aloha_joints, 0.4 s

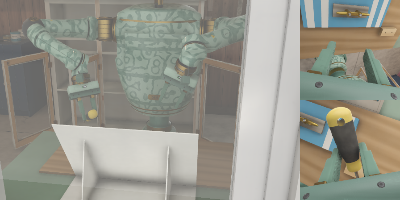R joints 106 57 -117 122 -122 56 -156, 459 -196 180, 34 30 -89, 55 -83 -7, 31. L joints 114 33 -114 92 149 -77 63, 480 99 263, -14 -37 -92, -6 -92 38, 48. Torso joints 374. Base. Camera 1629 221 681, -93 -15 -34, -16 99 0
[1.993, 0.572, -1.987, 1.600, 2.601, -1.337, 1.098, 0.44, 1.854, 1.001, -2.041, 2.129, -2.137, 0.969, -2.728, 0.28, 0.374, 0.000, 0.000, 0.000]

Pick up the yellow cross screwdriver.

[1.975, 0.380, -1.938, 1.320, 2.888, -1.362, 1.686, 0.50, 1.767, 0.879, -1.940, 2.175, -2.529, 0.782, -2.627, 0.00, 0.373, 0.000, 0.000, 0.000]
